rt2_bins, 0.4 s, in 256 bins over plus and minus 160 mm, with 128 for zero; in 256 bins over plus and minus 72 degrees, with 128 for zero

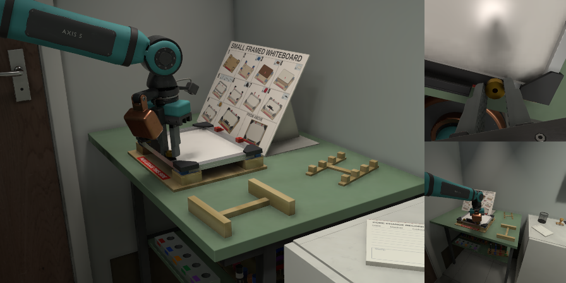R 581 -124 868, 3 0 -100, 39 -92 1, 22. Base. Camera 58 -1116 1258, 52 80 -32, 83 -56 -5

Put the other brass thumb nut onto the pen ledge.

0 128 128 128 129 128 115 224 128 128 128
